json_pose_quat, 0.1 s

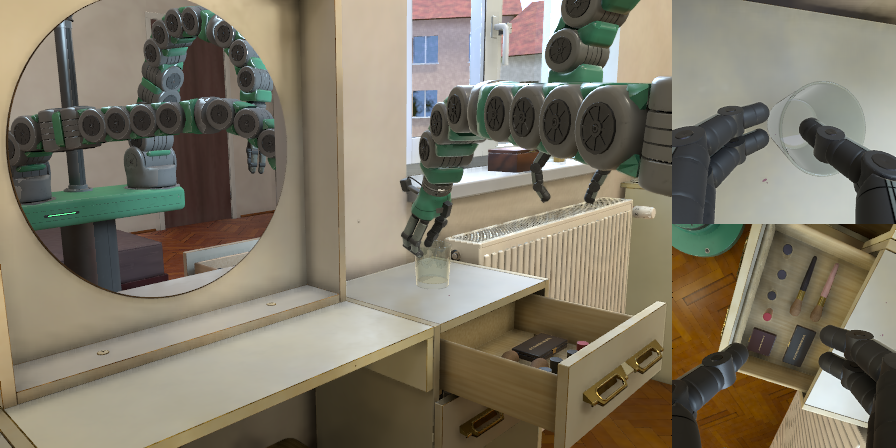R 596 -224 956, -2 7 -100, 89 45 1, 55, tips 0 -37 145, 12 35 147, -12 35 147. L 897 -191 823, 43 -22 -88, -2 -97 24, 23, tips 0 21 145, 12 -19 146, -12 -19 147. Camera 68 759 1102, 75 -64 -18, -65 -76 -2
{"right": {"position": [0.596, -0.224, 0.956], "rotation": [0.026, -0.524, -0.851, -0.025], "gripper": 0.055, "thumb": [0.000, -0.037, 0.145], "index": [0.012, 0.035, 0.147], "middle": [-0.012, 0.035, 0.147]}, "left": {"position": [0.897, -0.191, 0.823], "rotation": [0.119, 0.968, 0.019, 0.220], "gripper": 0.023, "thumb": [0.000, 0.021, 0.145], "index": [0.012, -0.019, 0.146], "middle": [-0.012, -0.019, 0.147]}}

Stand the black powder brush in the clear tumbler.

{"right": {"position": [0.605, -0.219, 0.923], "rotation": [0.034, -0.550, -0.834, -0.027], "gripper": 0.033, "thumb": [0.000, -0.025, 0.145], "index": [0.012, 0.023, 0.147], "middle": [-0.012, 0.023, 0.147]}, "left": {"position": [0.892, -0.187, 0.862], "rotation": [0.119, 0.968, 0.015, 0.219], "gripper": 0.053, "thumb": [0.000, 0.038, 0.145], "index": [0.012, -0.037, 0.147], "middle": [-0.012, -0.037, 0.147]}}
